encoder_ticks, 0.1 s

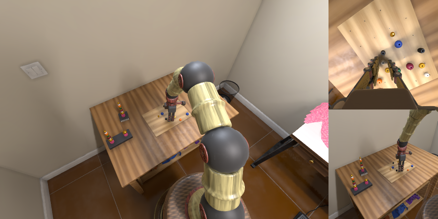R joints -2 33 37 78 1 31 -84, 634 21 37, 0 1 -100, 100 -9 0, 29. Torso joints 256. Base. Camera 51 179 977, 57 -11 -81, -18 -98 0
2028,2428,2473,2934,2057,2405,1093,29,256,0,0,2048

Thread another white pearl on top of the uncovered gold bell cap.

2029,2433,2474,2931,2057,2401,1093,29,256,0,0,2048
